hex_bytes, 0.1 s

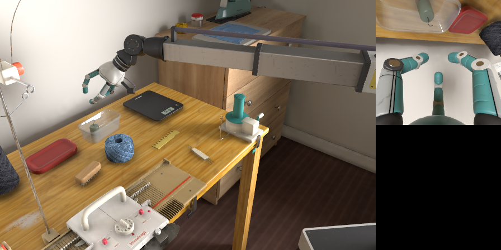R -338 581 1056, -69 72 -12, -48 -57 -67, 41, tips 0 -29 146, 25 14 146, -24 14 147. Camera 1504, 0 56 83, 100 0 0

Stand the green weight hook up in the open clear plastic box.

done
